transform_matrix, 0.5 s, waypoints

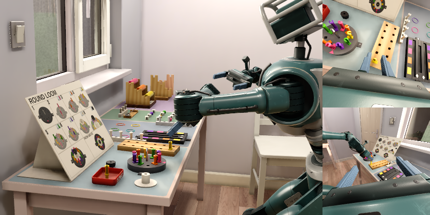R 327 -253 989, 51 86 -7, 83 -47 28, 110. L 469 73 831, 66 11 -74, 18 -98 1, 28. Base. Camera 20 1576 1259, 30 -93 -21, -95 -32 2
right matrix: -0.207 0.834 0.511 0.327 0.201 -0.475 0.857 -0.253 0.957 0.280 -0.070 0.989; gripper: 0.110
left matrix: 0.730 0.180 0.659 0.469 0.139 -0.984 0.114 0.073 0.669 0.008 -0.743 0.831; gripper: 0.028
base: 0.000 0.000 0.000

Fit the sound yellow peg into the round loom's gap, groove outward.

left matrix: 0.733 0.180 0.656 0.470 0.136 -0.984 0.118 0.073 0.666 0.003 -0.746 0.790
